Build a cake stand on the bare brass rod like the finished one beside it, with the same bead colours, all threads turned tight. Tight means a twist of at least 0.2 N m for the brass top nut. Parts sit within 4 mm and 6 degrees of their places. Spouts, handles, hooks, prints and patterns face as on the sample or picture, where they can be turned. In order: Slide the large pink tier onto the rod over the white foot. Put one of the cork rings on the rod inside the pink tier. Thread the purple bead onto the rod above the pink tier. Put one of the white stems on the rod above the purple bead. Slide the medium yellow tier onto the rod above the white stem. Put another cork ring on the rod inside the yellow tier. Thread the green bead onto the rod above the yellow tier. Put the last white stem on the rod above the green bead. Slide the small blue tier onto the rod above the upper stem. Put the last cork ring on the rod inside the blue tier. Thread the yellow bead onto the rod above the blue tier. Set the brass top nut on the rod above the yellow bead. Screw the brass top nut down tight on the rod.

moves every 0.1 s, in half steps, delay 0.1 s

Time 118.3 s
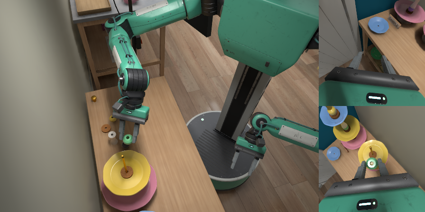C551 R475679360487585449403500526036e459649477 L584731355470570435409500542059e687691355

hold
hold
R500498504
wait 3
R498498495
R496496487
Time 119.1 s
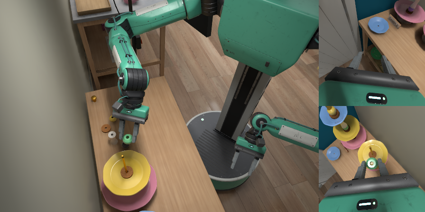C551 R475679360487585449403500526036e459649477 L584731355470570435409500542059e687691355

R496496473
R492496462
R489498456
R488500458
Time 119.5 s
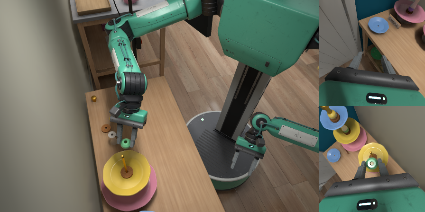C551 R473679353487585449403500526036e460648470 L584731355470570435409500542059e687691355

R492502467
R495506479
R499508493
R500510500
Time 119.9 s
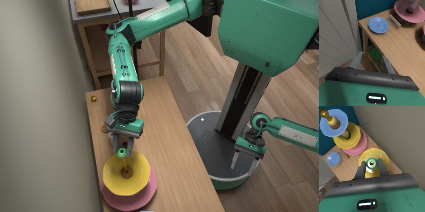C551 R471680347487585449403500526036e462649465 L584731355470570435409500542059e687691355

R501508503
R501506503
hold
hold
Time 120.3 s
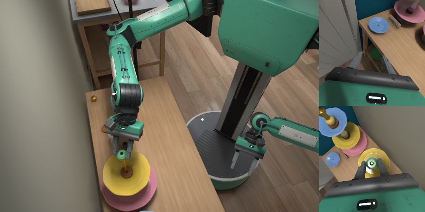C551 R471682346487585449403500526036e462650465 L584731355470570435409500542059e687691355

hold
R502498501
R502500501
R502502501
R501506503
R501508503
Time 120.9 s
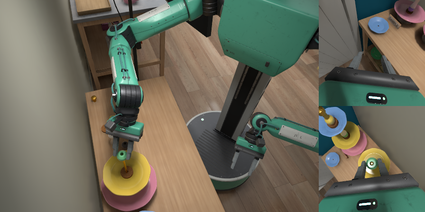C551 R471683346487585449403500526036e462650465 L584731355470570435409500542059e687691355

R501508503
R501506503
R502506501
R502506501
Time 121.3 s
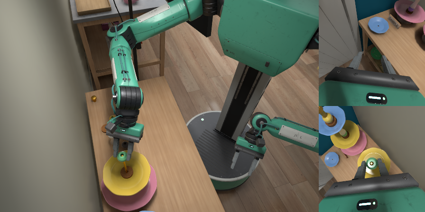C551 R471685346487585449403500526036e462651466 L584731355470570435409500542059e687691355

R501504503
R501500503
hold
hold
R502504501
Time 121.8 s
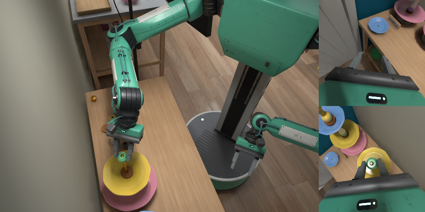C551 R471686346487585449403500526036e462651466 L584731355470570435409500542059e687691355

R501514503
R501532503
R501550503
R501570503
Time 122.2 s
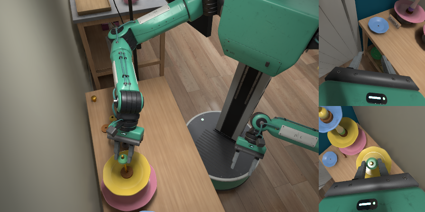C551 R471692346487585449403500526036e463653466 L584731355470570435409500542059e687691355

R502582501
R503582504499498502500
R503574504
R501554503
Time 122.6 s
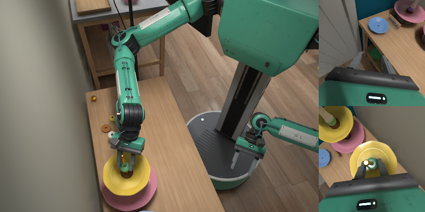C551 R471711346487585449403500525036e466662467 L584731355470570435409500542059e687691355

R501536503
R501520503
R501508503
hold
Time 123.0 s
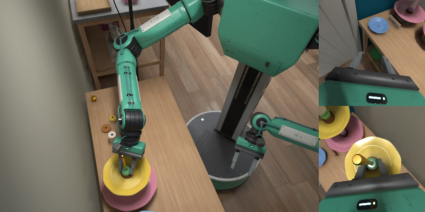C551 R471716346487584448403500525036e467664467 L584731355470570435409500542059e687691355

hold
R500500500500500500500
hold
hold
R501500503
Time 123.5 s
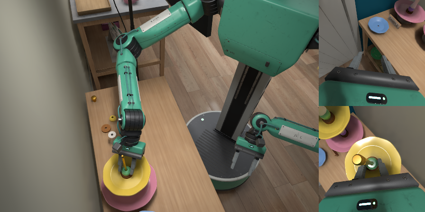C551 R471716346487584448403500525036e467664467 L584731355470570435409500542059e687691355

R501498503
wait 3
R502498501500500500515
hold
hold
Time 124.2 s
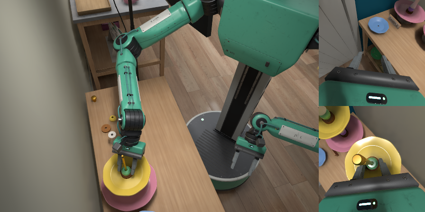C551 R471716346487584448403500525051e467664468 L584731355470570435409500542059e687691355

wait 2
R500498504
R501498507
R504492513501500498500
R505480516
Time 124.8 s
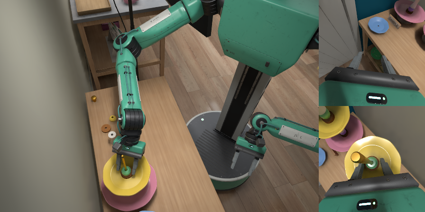C551 R472715347487585448403500525051e466664469 L584731355470570435409500542059e687691355

R507466522
R509458527500502500500
R503460538499506502500
R498468548497512501513
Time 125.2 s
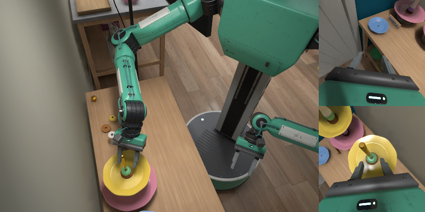C551 R473708352486584448403500526051e464662472 L584731355470570435409500542059e687691355

R490478562495522502500
R482490574492532503500
R475504584490538506500
R472520589490542506500
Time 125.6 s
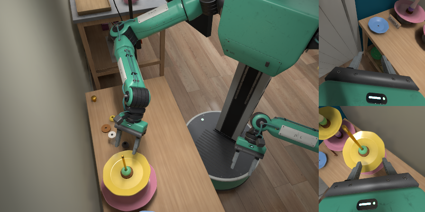C551 R468705369472581448412500548064e461662488 L584731355470570435409500542059e687691355

R472536589490544506500
R472550585491542509500
R476562577493536510500
R479572570494534508500
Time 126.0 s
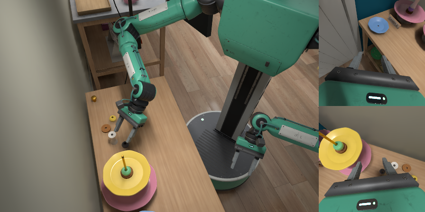C551 R463714385455576454429500570064e463665499 L584731355470570435409500542059e687691355

R481576567495532506500
R480576564495530506500
R483568559496526507500
R486558549498522508500
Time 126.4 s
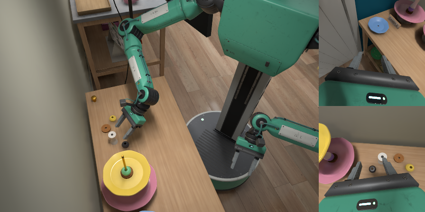C551 R458731399441572463447501585064e467672507 L584731355470570435409500542059e687691355

R491540534497516505500
R495526522499510502500
R498512512
R502504505500502500500
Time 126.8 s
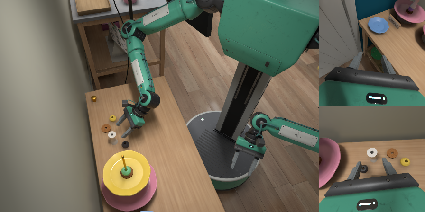C551 R456740406436570469457500590064e470676510 L584731355470570435409500542059e687691355

hold
hold
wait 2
R498502499
R491508495
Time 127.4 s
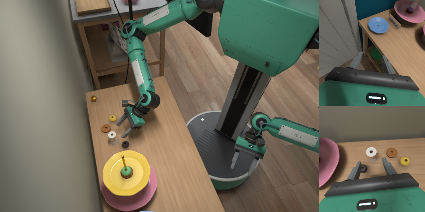C551 R456740406436570469457500590064e470676510 L584731355470570435409500542059e687691355

R483516493
R478524491
R474528489
R472528488
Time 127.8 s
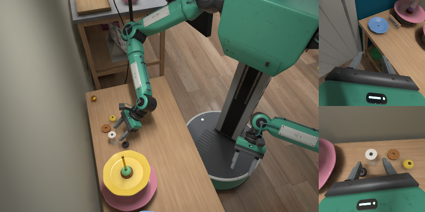C551 R451745404436570469457500590064e470677509 L584731355470570435409500542059e687691355

R476524490
R480520492
R485514494
R488510496
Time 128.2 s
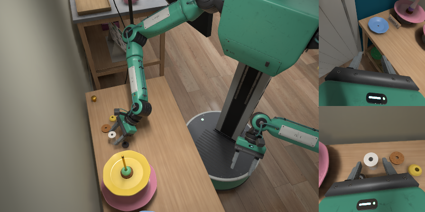C551 R446750402436570469457500590064e471679506 L584731355470570435409500542059e687691355

R492508498
R496504498
hold
hold
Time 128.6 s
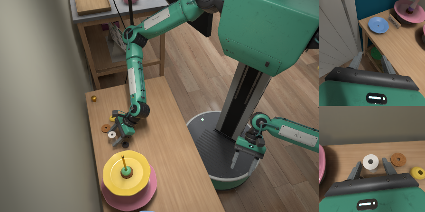C551 R444752401436570469457500590064e471680505 L584731355470570435409500542059e687691355

R502498501499500502460
R502498501499500502460
R502498501500500500460
R502498501500500500464
hold
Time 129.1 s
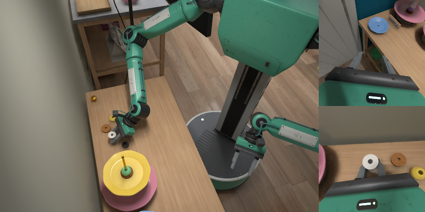C551 R444752401435570469457500590023e471680505 L584731355470570435409500542059e687691355

hold
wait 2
R502490501
R502482501
R500472500
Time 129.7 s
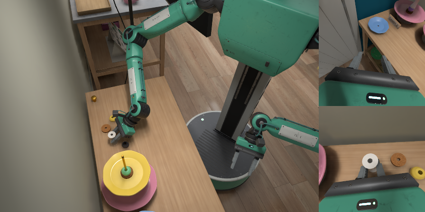C551 R444750401435570469457500590023e471679505 L584731355470570435409500542059e687691355

R502460501
R506446497500498500500
R513434489500496500500
R521426477500492500500
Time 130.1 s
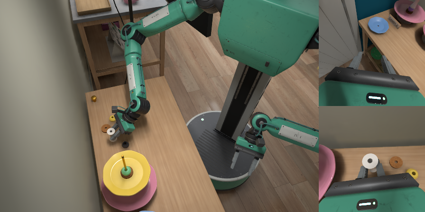C551 R445742400436570468456500590023e469677506 L584731355470570435409500542059e687691355

R530422468500488500500
R539418459500484500500
R545416451500482500500
R551416445500480500500
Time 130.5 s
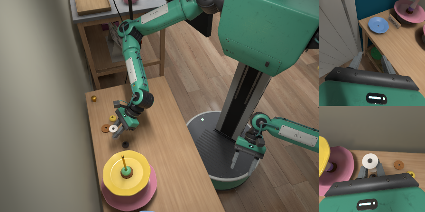C551 R453722391440570461446500584023e466671503 L584731355470570435409500542059e687691355

R552414443500480500500
R553414446500480500500
R553414446500480500500
R551414445500480500500
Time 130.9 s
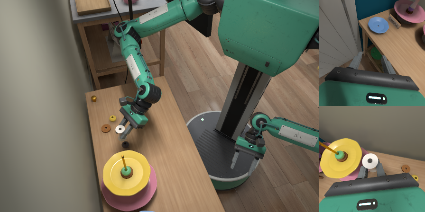C551 R464704379447570452433500575023e463667493 L584731355470570435409500542059e687691355

R552414443500478500500
R550416447500480500500
R548420451500480500500
R544432458500482500500
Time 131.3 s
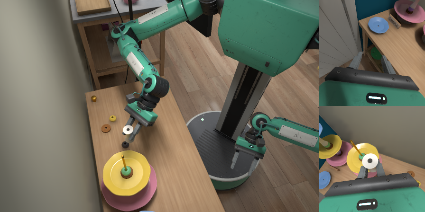C551 R475686367455570445422500563023e462662481 L584731355470570435409500542059e687691355

R535446467498488499500
R523462478498492499500
R514474487500494500500
R506486497
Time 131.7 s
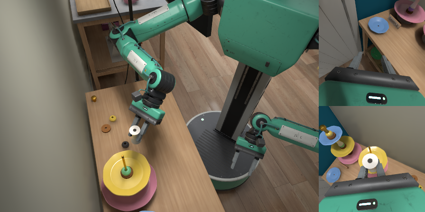C551 R481678361459570441418500557023e462659476 L584731355470570435409500542059e687691355

hold
R501498503
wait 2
R497496496
R492496489
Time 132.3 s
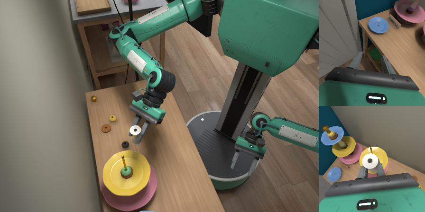C551 R481677361459570441418500557023e462659474 L584731355470570435409500542059e687691355

R486494479
R482494470
R475492462
R469490459
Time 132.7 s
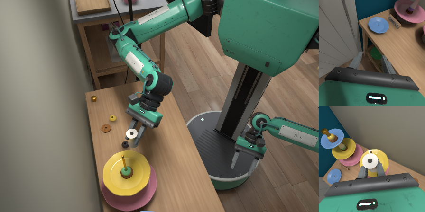C551 R477676355459570441418500557023e463657470 L584731355470570435409500542059e687691355

R471492460
R476496467
R482500477
R489504486
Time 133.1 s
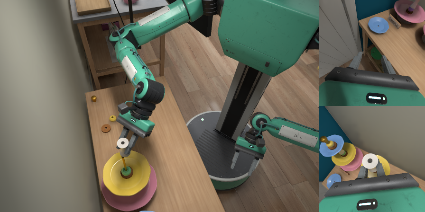C551 R471676347459570441418500557023e464656465 L584731355470570435409500542059e687691355

R497508494
R500510500499500502500
R501506503
R503502504
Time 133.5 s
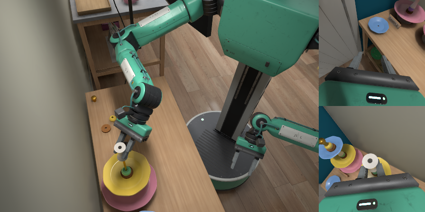C551 R470678345459570441418500557023e465657465 L584731355470570435409500542059e687691355

R503500504
hold
hold
R501498503
R501500503
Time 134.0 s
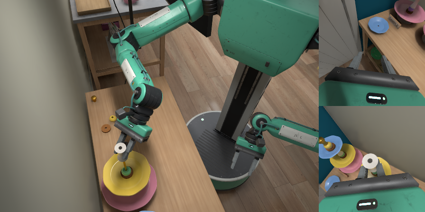C551 R470678345459570441418500557023e465657465 L584731355470570435409500542059e687691355

R501502503
R501504503
R501506503
R501506503
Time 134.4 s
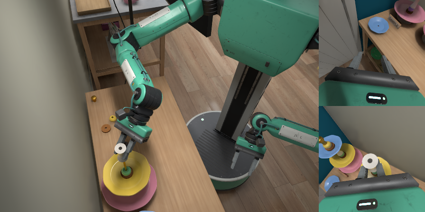C551 R470679345459570441418500557023e465658465 L584731355470570435409500542059e687691355

R501506503
R502506501
R502506501
R501504503
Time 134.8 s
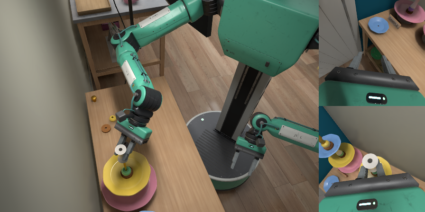C551 R470682345459570441418500557023e465659465 L584731355470570435409500542059e687691355

R501502503
hold
hold
hold
R501502503
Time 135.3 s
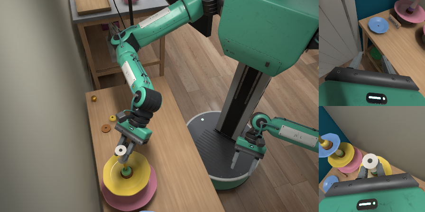C551 R470682345459570441418500557023e465659466 L584731355470570435409500542059e687691355

R501510503
R501526503
R504542502
R504558502
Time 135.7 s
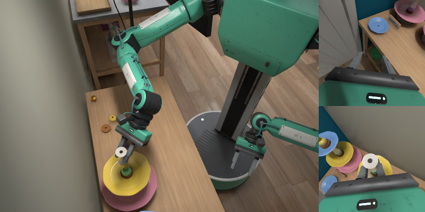C551 R470688345459570441418500557023e466661466 L584731355470570435409500542059e687691355

R501566503
R501566503
R501558503
R501542503
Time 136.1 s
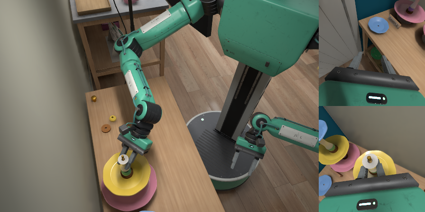C551 R470703345459570441418500557023e468667468 L584731355470570435409500542059e687691355

R504526502
R504512502
R501506503
hold
